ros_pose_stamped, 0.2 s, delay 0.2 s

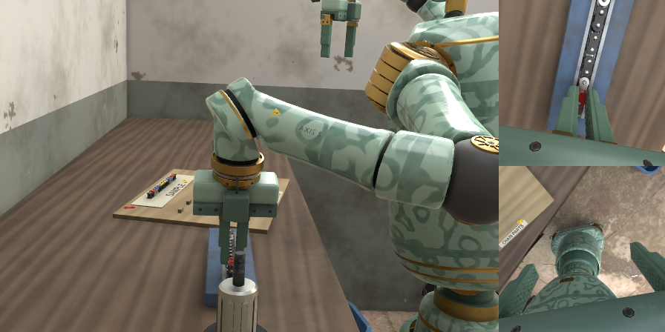R 394 -118 1172, 0 0 -100, 0 -100 0, 110. L 211 509 901, 12 -14 -98, -77 -64 -1, 10. Camera -229 1091 1205, 57 -79 -23, -81 -59 5
right_pose: {position: {x: 0.3942, y: -0.1180, z: 1.1716}, orientation: {x: -1.000, y: 0.000, z: 0.001, w: 0.000}}
right_gripper: {position: 0.1100}
left_pose: {position: {x: 0.2110, y: 0.5089, z: 0.9013}, orientation: {x: 0.900, y: -0.425, z: 0.085, w: 0.037}}
left_gripper: {position: 0.0098}

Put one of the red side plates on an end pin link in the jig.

right_pose: {position: {x: 0.3943, y: -0.1179, z: 1.1715}, orientation: {x: -1.000, y: 0.000, z: 0.001, w: 0.000}}
left_pose: {position: {x: 0.2103, y: 0.5093, z: 0.8976}, orientation: {x: 0.900, y: -0.425, z: 0.085, w: 0.037}}
left_gripper: {position: 0.0089}
